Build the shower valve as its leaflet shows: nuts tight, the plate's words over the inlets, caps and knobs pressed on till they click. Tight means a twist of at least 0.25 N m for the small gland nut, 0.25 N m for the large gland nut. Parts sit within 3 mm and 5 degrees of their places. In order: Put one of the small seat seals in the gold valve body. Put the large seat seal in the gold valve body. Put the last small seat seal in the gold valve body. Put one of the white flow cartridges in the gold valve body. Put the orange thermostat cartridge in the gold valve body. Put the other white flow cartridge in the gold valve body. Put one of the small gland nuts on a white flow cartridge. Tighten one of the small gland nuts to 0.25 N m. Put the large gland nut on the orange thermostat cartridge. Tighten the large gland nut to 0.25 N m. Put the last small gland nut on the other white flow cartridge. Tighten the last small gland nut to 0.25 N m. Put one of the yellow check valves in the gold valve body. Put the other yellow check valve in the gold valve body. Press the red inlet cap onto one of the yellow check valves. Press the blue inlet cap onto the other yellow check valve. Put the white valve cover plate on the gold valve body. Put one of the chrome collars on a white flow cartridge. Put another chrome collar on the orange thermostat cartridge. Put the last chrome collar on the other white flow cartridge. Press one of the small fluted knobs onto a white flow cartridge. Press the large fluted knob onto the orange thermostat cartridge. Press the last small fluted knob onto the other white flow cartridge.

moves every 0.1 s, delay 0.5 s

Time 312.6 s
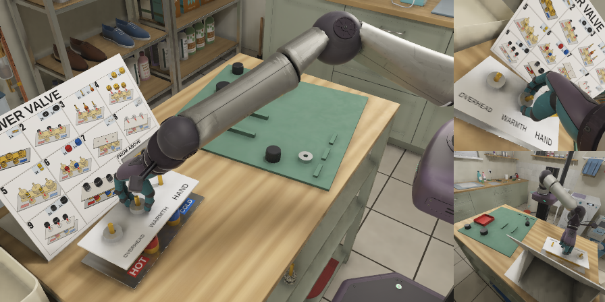C540 R452661397500600500410500543030t515523624i523568626m506567625r490543556l478542551e552580428

R541472514500499500500i500501500
R555488519r500497504l500500502
R560499520500498499500r500498505l500500502
R563507521
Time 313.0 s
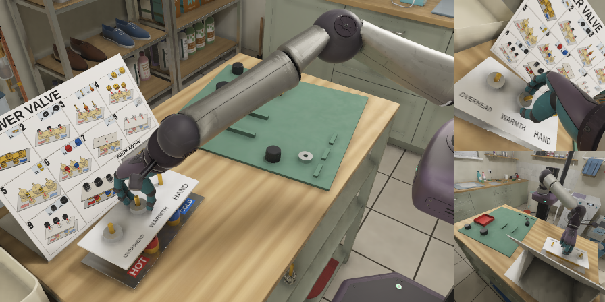C540 R452658397500600500410500543044t515516625i524576626m506575625r490543557l478541551e553579428

R563510521l500500502
R563510522499499500500r500500501l500500502
R562510523499498500500r500500501
R561510526l501500502e534478520
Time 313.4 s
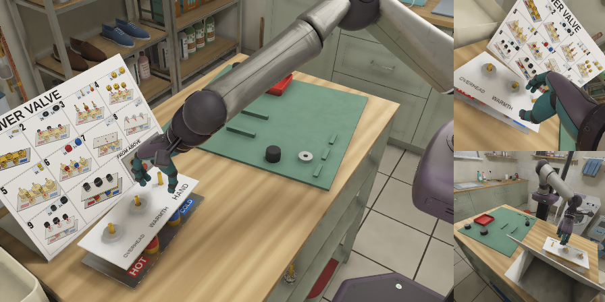C540 R469650403500600500409499542050t515514625i524579626m506579625r490540563l479539556e563563438

R560511527500498499500e534480519
R559510529e534482517
R558510530e535483515
R557510533500499499500e536484515
